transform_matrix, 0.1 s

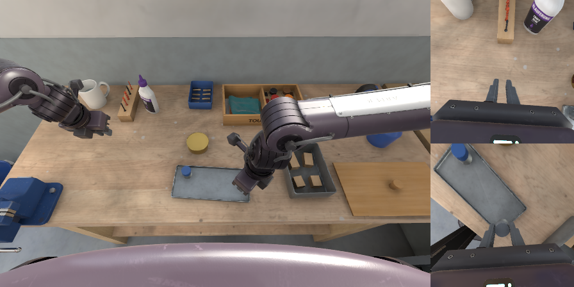R 346 -86 73, 9 10 -99, 74 -67 0, 31. L 509 362 105, 33 -1 -94, -1 -100 0, 16. Base. Head 0 56. Camera 126 2 610, 56 0 -83, 0 -100 0
right matrix: 0.669 0.738 0.090 0.346 0.731 -0.675 0.101 -0.086 0.135 -0.002 -0.991 0.073; gripper: 0.031
left matrix: 0.942 -0.006 0.334 0.509 -0.005 -1.000 -0.006 0.362 0.335 0.004 -0.942 0.105; gripper: 0.016
base: 0.000 0.000 0.000
head: -0.001 0.978

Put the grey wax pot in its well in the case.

right matrix: 0.747 0.657 0.100 0.375 0.651 -0.754 0.089 -0.102 0.134 -0.002 -0.991 0.097; gripper: 0.026
left matrix: 0.942 -0.007 0.334 0.509 -0.005 -1.000 -0.005 0.361 0.335 0.003 -0.942 0.105
